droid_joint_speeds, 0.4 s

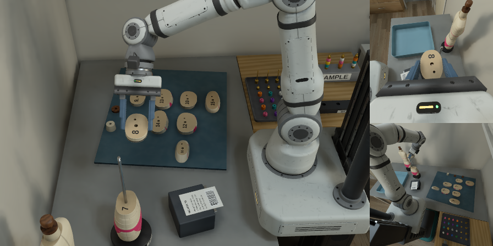R joints 8 6 112 46 71 63, 495 96 395, 7 68 -73, 100 -3 6, 55. Torso joints 538. Base. Camera 404 871 1153, -2 -72 -70, -100 4 0

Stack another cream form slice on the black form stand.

[-0.30, 0.19, -0.15, 0.08, -0.22, 0.16, 0.60, 0.000, 0.000, 0.000, 0.000]
